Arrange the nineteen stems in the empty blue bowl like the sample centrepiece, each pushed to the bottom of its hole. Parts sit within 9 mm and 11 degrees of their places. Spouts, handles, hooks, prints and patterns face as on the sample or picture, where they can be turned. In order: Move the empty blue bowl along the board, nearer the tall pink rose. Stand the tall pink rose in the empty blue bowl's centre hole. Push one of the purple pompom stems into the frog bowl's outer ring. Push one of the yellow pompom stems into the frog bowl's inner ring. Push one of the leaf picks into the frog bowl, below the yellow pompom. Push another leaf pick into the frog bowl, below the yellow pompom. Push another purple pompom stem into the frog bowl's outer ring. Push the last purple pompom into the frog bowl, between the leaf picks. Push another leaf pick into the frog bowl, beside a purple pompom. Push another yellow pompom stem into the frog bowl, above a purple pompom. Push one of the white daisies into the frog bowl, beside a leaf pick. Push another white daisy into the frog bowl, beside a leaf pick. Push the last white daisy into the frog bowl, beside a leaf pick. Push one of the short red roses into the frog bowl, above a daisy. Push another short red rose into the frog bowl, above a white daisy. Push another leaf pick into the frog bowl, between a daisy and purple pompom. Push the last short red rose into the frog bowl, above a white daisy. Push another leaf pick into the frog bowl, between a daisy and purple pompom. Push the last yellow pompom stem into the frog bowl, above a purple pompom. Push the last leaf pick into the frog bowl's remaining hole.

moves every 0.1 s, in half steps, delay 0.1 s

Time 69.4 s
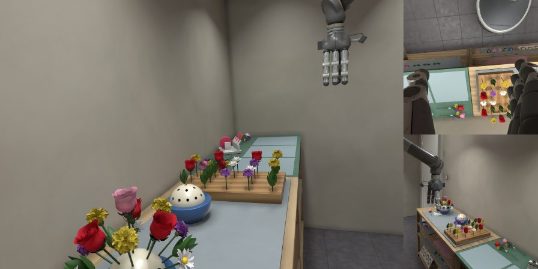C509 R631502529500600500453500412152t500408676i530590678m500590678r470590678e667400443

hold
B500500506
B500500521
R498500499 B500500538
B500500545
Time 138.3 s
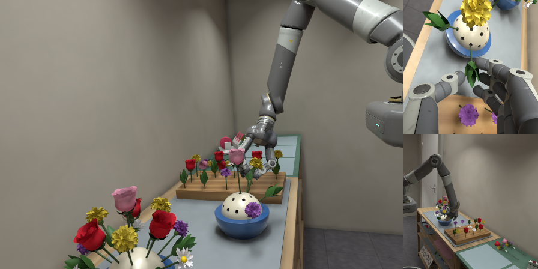C509 R533571477457575449410461518024t500478674i530516677m500525678r470516676e593429487

R496504489
R496506489t500508498i500498500r500498500
R496506489
R498506490t500509497m500487496
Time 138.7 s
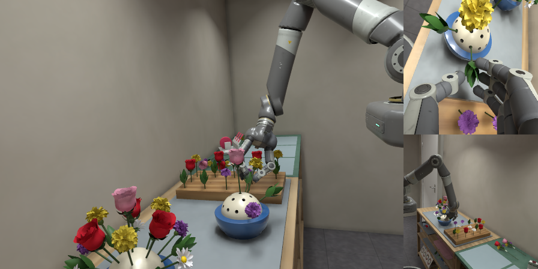C509 R532573475457575449410461518024t500478675i530515677m500525679r470516676e592430487

R497506488
R494508484
R493508482
R494510480
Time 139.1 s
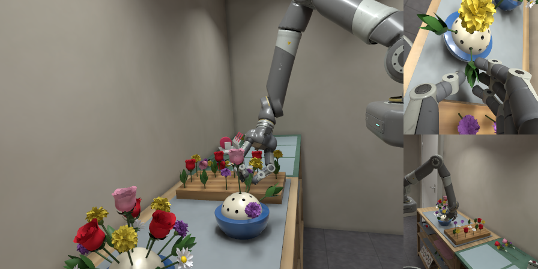C509 R531574473457575449410461518023t500478675i530515677m500525679r470515676e591430487

R494510480
R494510480
R493510482
hold
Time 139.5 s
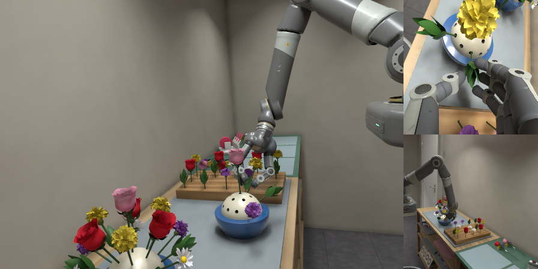C509 R530576469457575449410461518023t500478675i530515677m500524678r470515676e590432488

hold
R497500492t500506498i500499499m500490497
R498500495t500502499i500499500m500496499
Rt500499500i500501500m500501500r500501500
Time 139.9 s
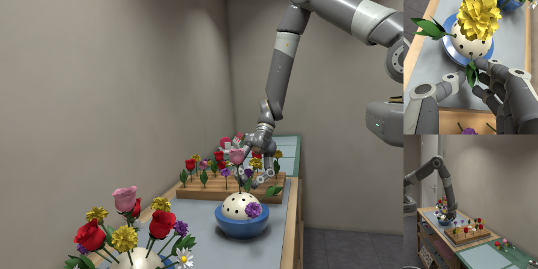C509 R529576469457575450410461518023t500478675i530515677m500524678r470515676e590432487

Rt500498500i500503500m500502500r500502500
Rt500497500i500504500m500503500r500504500
R499500497t500496500i500505500m500503500r500505500
Rt500491500i500511501m500507499r500511501
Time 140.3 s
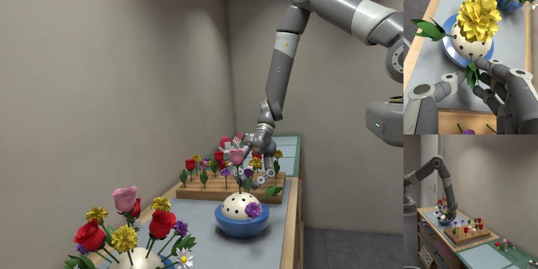C509 R529576469457575449410461518028t500476675i530517676m500528679r470516676e590432487

Rt500491500i500511501m500505499r500511501
Rt500495500m500502499r500509501
R501498503m500498500r500505501
R509486515t500500501i500502501
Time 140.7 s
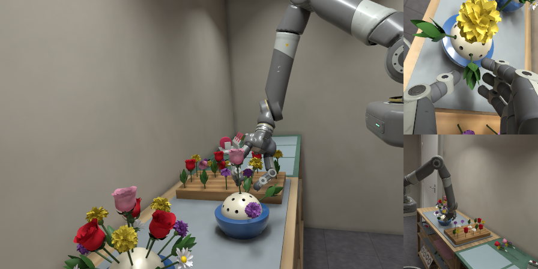C509 R529576469457575449410461518041t500468675i530528678m500533678r470528677e590432487

R513470530503498499500t500495501i500507501m500503501r500507501
R501454544520490494500t500493500i500508500m500506500r500508500
R482446551538482488500i500507500m500506500
R467452551549480487500t500496500
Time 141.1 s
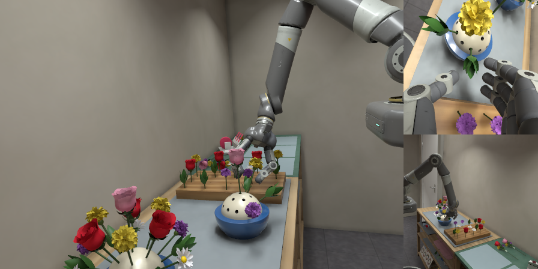C509 R530568477462581455408462509048t500463676i530535678m500535678r470535678e590422477

R464466552556478487500
R466476548557480490500
R468484543558484492500
R472492534553488494500
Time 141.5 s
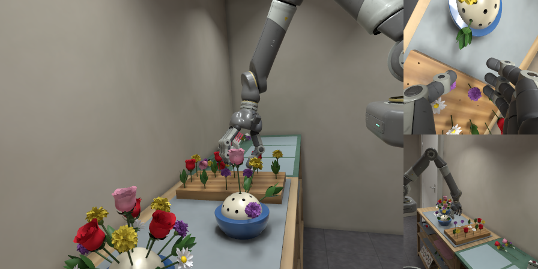C509 R523562488474596487406472482053t500461676i530537678m500537678r470537678e584415458

R477496527546490498500
R481500524544492499500
R483504523543494501500
R483506519540494502500
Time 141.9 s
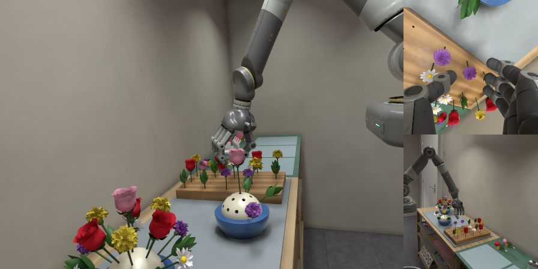C509 R519561495475595518407482467053t500461676i530537678m500537678r470537678e577414444

R483508519539494501500
R486518518539496500500
R487528514541496500500
R492522509530496500500
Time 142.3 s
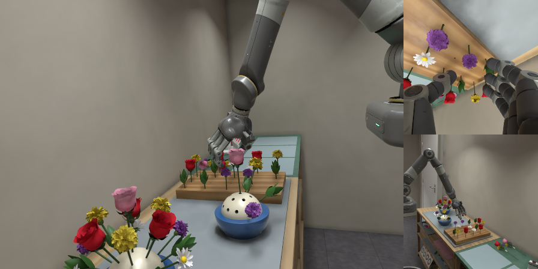C509 R515564500473587542409492460053t500461676i530537678m500537678r470537678e564423426

hold
R503502503504500500500
hold
hold
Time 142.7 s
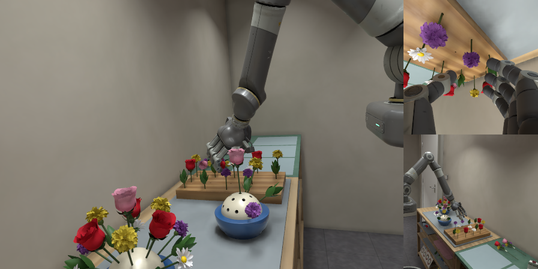C509 R515566501473582550409496458053t500461676i530537678m500537678r470537678e561426421

R500510500
R502524505
R502532505
R502532501t500502500i500498500m500498500r500499500
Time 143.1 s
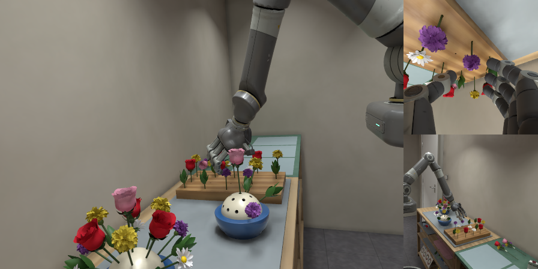C509 R515569502473582551409496458053t500461676i530537678m500537678r470537678e558429423

R502528501t500503500m500499500
R503526499t500501500i500499500
R500518500t500508500i500491500m500491500r500491500
Rt500512500i500488500m500488500r500488500
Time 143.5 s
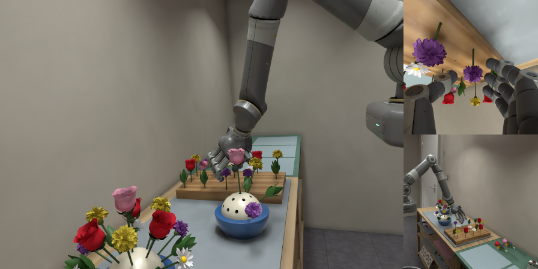C509 R515576502473582551409496458050t500463676i530536678m500536678r470536678e555432425

Rt500512500i500488500m500488500r500488500
Rt500501499i500501499m500500499r500502499
Rt500501498i500503499m500499498r500503499
Rt500504497i500501499m500497498r500502499
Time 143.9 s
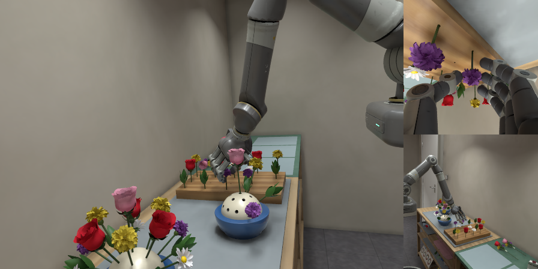C509 R515576502473582551409496458036t500471676i530526678m500531679r470527677e555432425

Rt500506497i500498499r500498499
Rt500508498i500495499m500492498r500495499
hold
Rr500497500
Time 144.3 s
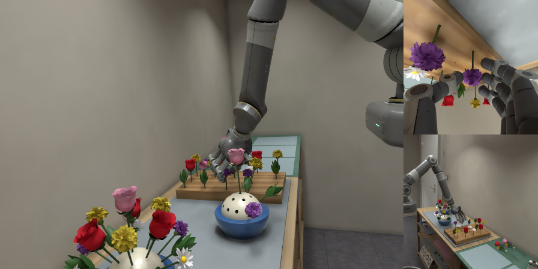C509 R515576502473582551409496458033t500475674i530526677m500531678r470527676e555432425

R500488500t500506499i500497500m500490498r500498500
R498470499r500498500
R501458498r500498500
R501454498t500507498i500499500m500489498r500498500
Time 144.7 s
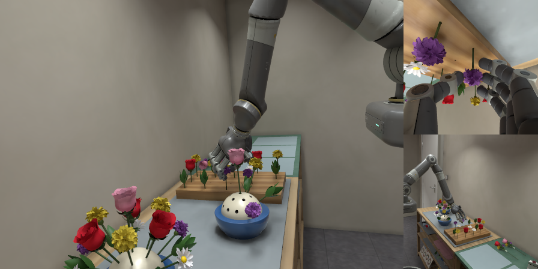C509 R515572502473582551409496458032t500475674i530522677m500531678r470523676e558428423

R489456491496496494500i500499500
R475456478490492483500t500506499
R459466463485486474500t500507498
R450480450480480465500
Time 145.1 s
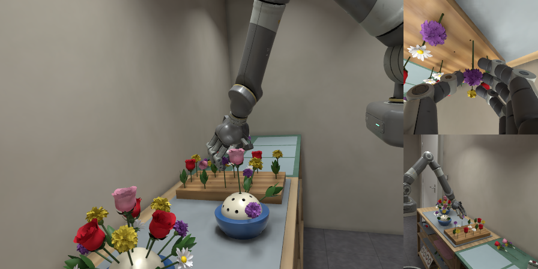C509 R511562498478586545411501454032t500475674i530521676m500531678r470522676e563424417

R447490446475478461500t500508498i500499500m500488497r500499500e487512514
R443494445474476460500e484514547
R445496446469474460500e475524568
R445500446467472462500e464542567
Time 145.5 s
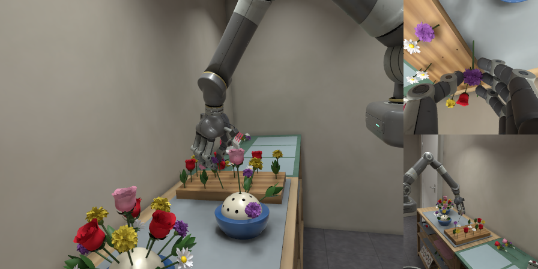C509 R500560485498597526424515437032t500476675i530520676m500531678r470521676e559428424

R445506446463472464500e453560558
R448510445462472466500e446576553
R449514441463474471500
R454518441464476473500
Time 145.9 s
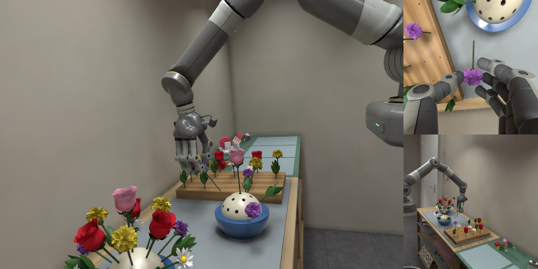C509 R489561473521598502443514419032t500476675i530520676m500531678r470521676e548443435

R457522442465478476500
R468526447469482482500
R486528457475488487500
R499522473484492491500
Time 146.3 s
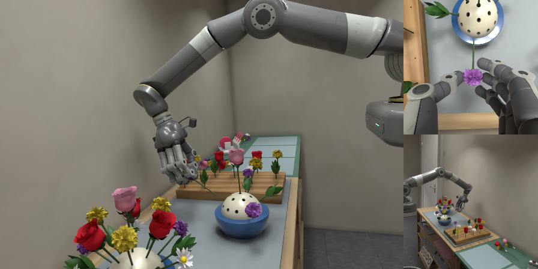C509 R481565460538591484458502409032t500476675i530520676m500531678r470521676e540463442

R501512487
R502504496496500498500
hold
hold
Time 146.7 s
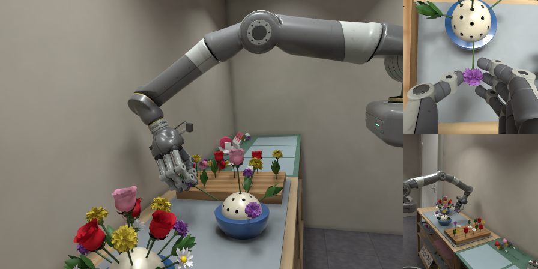C509 R482567457541589480460498408032t500476675i530520676m500531678r470521676e539467443

R506504501502500501500
R513508499502498501500
R514508497
R512508497502498501500
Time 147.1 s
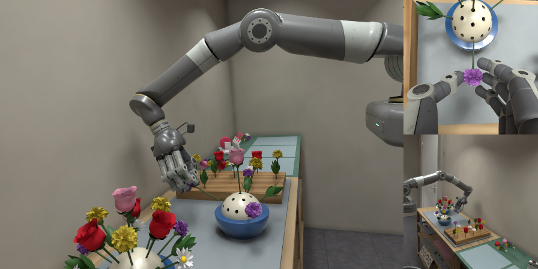C509 R483568457541589481461498408032t500476675i530520676m500531678r470521676e540464442

R512508497
R511504496
R510504498
R511506496
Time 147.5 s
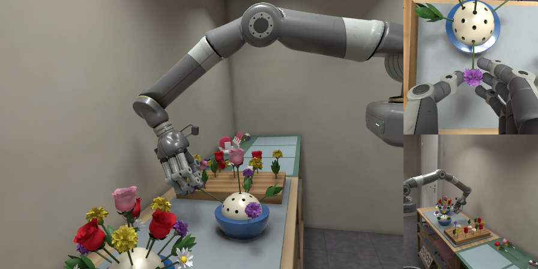C509 R486570457541589482462499408032t500476675i530520676m500531678r470521676e540462441

R514508493
R518510493
R518510493
R518510493
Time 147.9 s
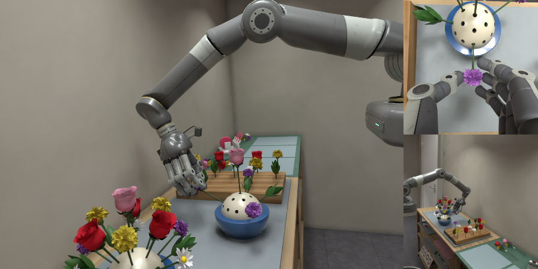C509 R488571456541590482462499408031t500476675i530520676m500531678r470521676e541460440

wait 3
Rt500506498i500499500m500490498r500499500
R503502499t500502499m500497499r500499500
Rt500499500i500501500m500501500r500501500
Rt500498500i500503500m500502500r500503500
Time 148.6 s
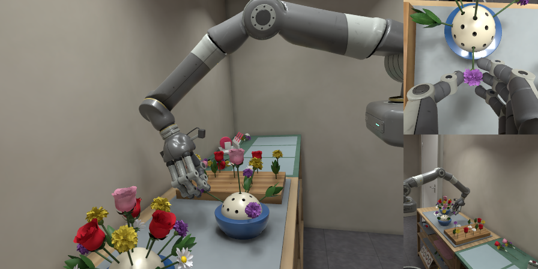C509 R490572455541590482462499408033t500475675i530519676m500532679r470520676e541458440

Rt500496500i500505500m500503500r500505500
Rt500495500i500505500m500504500r500505500
Rt500494501i500508501r500506501
Rt500495501i500507501m500499499r500506501
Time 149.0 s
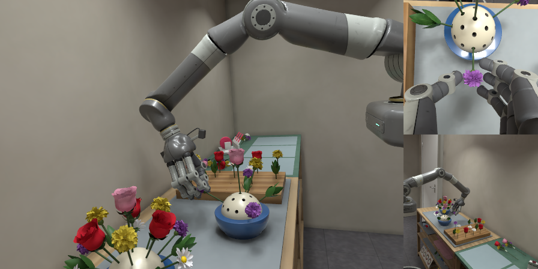C509 R490572455541589482462499408042t500471675i530525677m500536679r470526676e541459440

Rt500496501m500496499r500505501
R499500502i500503501r500503501
R497498501r500502501
R492494503
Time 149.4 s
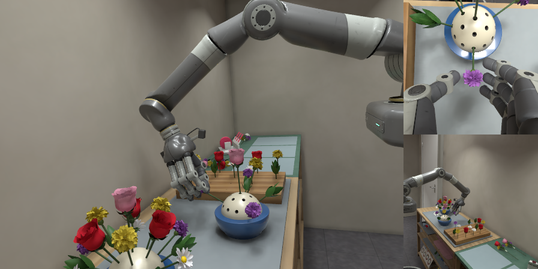C509 R490572455541589482462499408042t500467676i530531678m500533678r470531678e541459440

R487492505i500501500
R489494504
hold
hold
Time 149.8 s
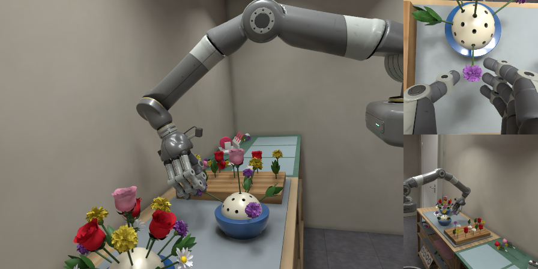C509 R488571456541589482462499408042t500467676i530531678m500532678r470531678e541460441

Rt500504500i500496500m500496500r500496500
Rt500511500i500489500m500489500r500489500
Ri500489500m500489500
Rt500500499i500502500m500501500r500501500
Rt500501498i500504499m500501499r500504499
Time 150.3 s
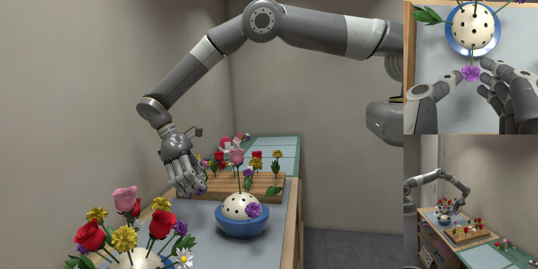C509 R488571456541589482462499408031t500473676i530522678m500527679r470522678e541460441

Rt500505497i500503499m500498498r500502499
Rt500506498i500499499
Rt500508498i500495499m500494499r500496499
R502502501r500496499
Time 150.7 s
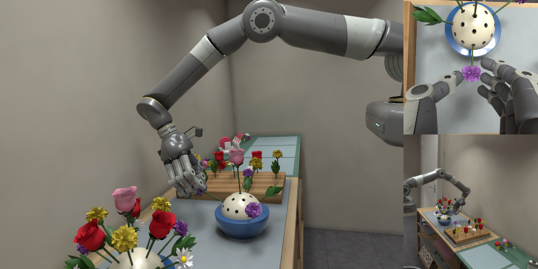C509 R488571456541589482462499408031t500475674i530526677m500529678r470525677e541460441

R505504498t500507498m500493498
R511506496t500507498i500497500m500491498r500497500
R513506495
R513506495m500490498r500498500
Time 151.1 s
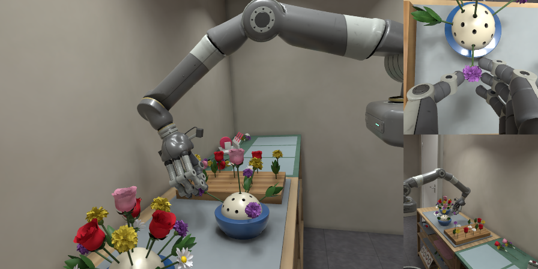C509 R489572455541590482462499408029t500476674i530521676m500529678r470521676e541459440

R511506496t500507498i500499500r500498500
Ri500499500
Rm500489498
hold
Rt500505499m500492499
R505504498t500502500m500497500
R501502498t500499500i500501500m500501500r500501500
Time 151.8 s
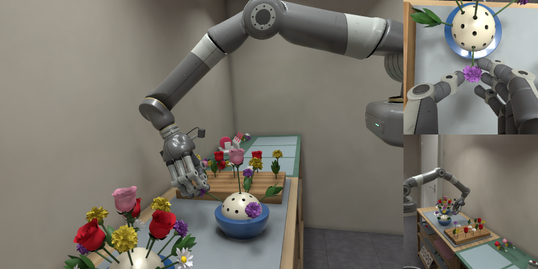C509 R490572455540590482461499408029t500477674i530520677m500529678r470519676e542458440

R490488502t500498500i500503500m500502500r500503500
R482470512500500500500t500496500i500504500m500503500r500504500
R491446525508508506500t500494500i500508500m500505500r500508500e515462491
R515430535517518512500t500494501i500507501m500503500r500507501
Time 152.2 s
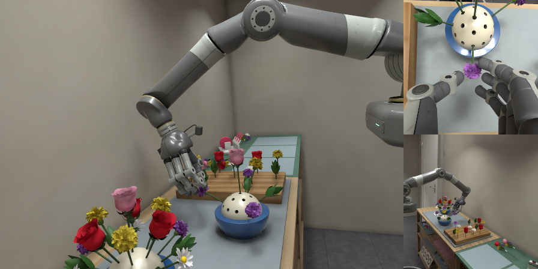C509 R488569456541590482461499408033t500475674i530522677m500532678r470521677e541459441

R543438542523522517500t500488501i500513501m500508500r500513501
R561460550524524519500m500505500r500511501
R569476556524528519500i500508501m500502500
R577486559525532522500
